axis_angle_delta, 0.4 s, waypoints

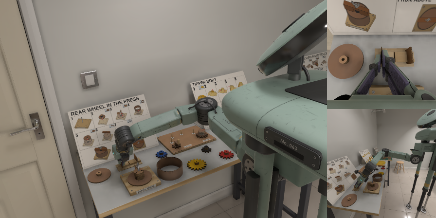R 791 352 48, 59 3 -81, 4 -100 0, 2. Base. Camera -300 536 743, 86 -34 -38, -40 -91 -8

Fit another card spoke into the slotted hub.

position: -6.8 -0.3 5.6; rotation: 0.00 0.00 -1.00 25.2; gripper: 0.0
base: 0.0 0.0 0.0
